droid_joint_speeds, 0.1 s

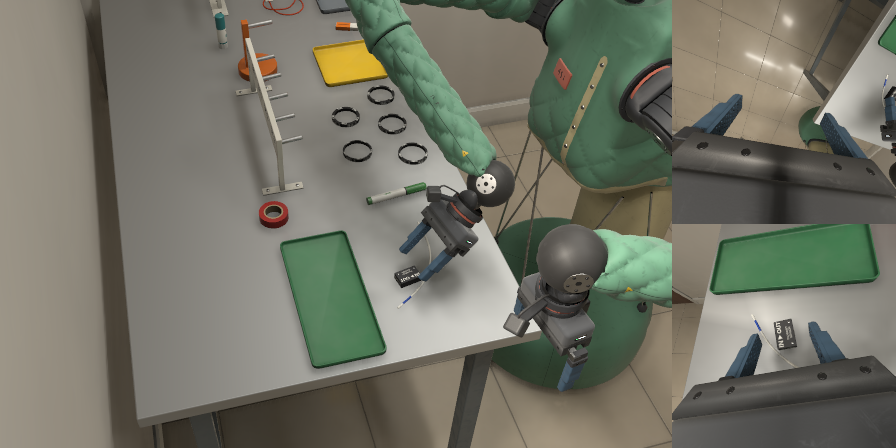R joints 113 1 -111 112 60 -79 -63, 658 243 845, 71 3 -71, 4 -100 0, 66. L joints 144 76 -126 101 104 -103 23, 650 610 1034, 0 0 -100, 0 -100 0, 110. Torso joints 462. Camera 1184 1106 2021, -26 -63 -73, -92 39 -1

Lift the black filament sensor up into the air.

[-0.05, -0.03, -0.03, -0.05, -0.04, 0.02, 0.00, 0.40, 0.00, 0.00, 0.00, 0.00, 0.00, 0.00, 0.00, 0.00, 0.000]
